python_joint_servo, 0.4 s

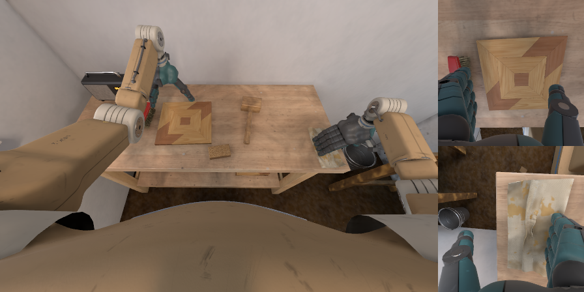R joints 15 47 68 -139 87 76, 456 -610 914, 1 -8 -100, -4 100 -8, 156, tips 0 -96 180, 43 93 184, 14 93 184, -14 93 184, -43 93 184. L joints 50 13 59 15 -107 98, 653 241 1036, 0 0 -100, 0 -100 0, 156, tips 0 97 180, 43 -93 183, 14 -93 183, -14 -93 183, -43 -93 183. Torso joints 691. Camera 85 -3 1571, 48 1 -88, 1 -100 0
right.servo_j([0.254, 0.826, 1.188, -2.420, 1.520, 1.329])
right.gripper.move(0.156)
right.move_thumb(0.000, -0.096, 0.180)
right.move_index(0.043, 0.093, 0.184)
right.move_middle(0.014, 0.093, 0.184)
right.move_ring(-0.014, 0.093, 0.184)
right.move_little(-0.043, 0.093, 0.184)
left.servo_j([0.871, 0.234, 1.022, 0.268, -1.863, 1.704])
left.gripper.move(0.156)
left.move_thumb(0.000, 0.097, 0.180)
left.move_index(0.043, -0.093, 0.183)
left.move_middle(0.014, -0.093, 0.183)
left.move_ring(-0.014, -0.093, 0.183)
left.move_little(-0.043, -0.093, 0.183)
torso.move(0.691)

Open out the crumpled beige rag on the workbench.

right.servo_j([0.289, 0.856, 1.064, -2.399, 1.470, 1.249])
right.move_index(0.043, 0.094, 0.183)
right.move_middle(0.014, 0.094, 0.183)
right.move_ring(-0.014, 0.094, 0.183)
right.move_little(-0.043, 0.094, 0.183)
left.servo_j([0.872, 0.233, 1.021, 0.267, -1.863, 1.704])
